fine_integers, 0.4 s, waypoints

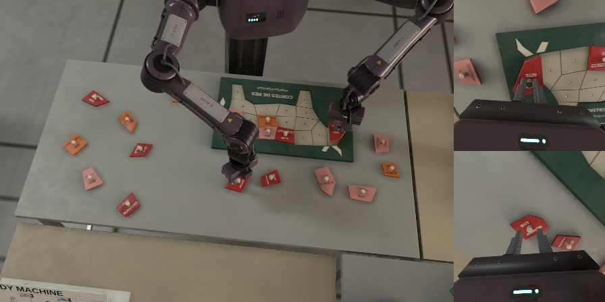R 533 -146 52, 0 0 -100, -46 89 0, 30. L 405 236 66, 0 0 -100, -43 -90 0, 12. Base. Camera 1060 -284 1345, -44 8 -90, 16 99 1
53326,-14600,5184,7430,-30499,19,3018,40536,23601,6565,-30643,6923,-39,1242,0,0,0

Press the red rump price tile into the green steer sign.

53122,-14597,3012,7439,-30499,18,3018,40586,23640,4706,-30640,6923,-41,14,3,-3,-1
